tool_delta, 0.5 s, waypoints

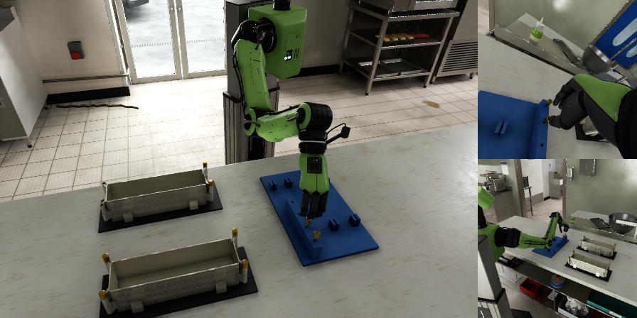R 187 573 571, 0 100 0, -7 0 -100, 24, tips 15 28 125, 21 66 125, 4 67 125, -13 66 122. Base. Camera 712, 0 60 80, 100 0 0

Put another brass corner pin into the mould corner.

R500500500500500500500t500499500i500500500m500500500r500500500 B499500502
